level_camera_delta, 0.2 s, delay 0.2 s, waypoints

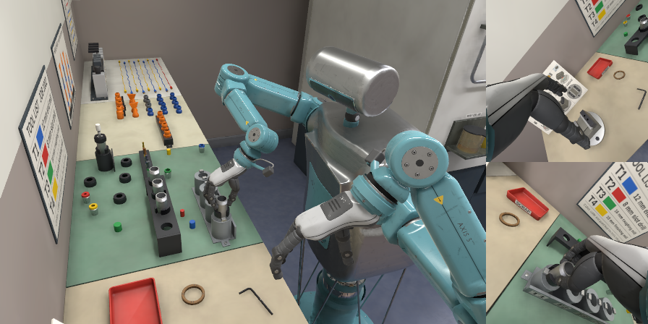R -35 634 806, -2 100 0, -98 -2 -19, 23, tips 14 28 124, 24 65 125, 6 66 125. L 127 423 394, 0 100 0, 99 0 17, 96, tips 15 12 123, 21 -106 124, 4 -106 125. Base. Camera 1604, 2 52 85, 100 -4 0

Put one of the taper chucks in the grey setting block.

R500507500500500500486t502513496i499494498m500493497 L501499500500500500500 B500500500
